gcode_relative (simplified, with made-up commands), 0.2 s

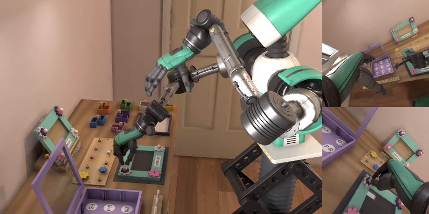R 540 -27 857, 3 1 -100, 99 -14 3, 0, tips 15 38 124, 16 54 126, 6 44 74, -10 40 66, -21 39 60. L 419 125 1188, 0 0 -100, -100 0 0, 96, tips 15 12 123, 21 -106 124, 4 -106 125, -13 -107 122, -28 -104 102. Camera 616 1190 1617, -15 -90 -41, -99 15 2

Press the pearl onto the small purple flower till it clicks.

T1 G91 G1 X0.0 Y-0.4 Z-0.8
T1 M100 (thumb) 0.0 2.5 0.0
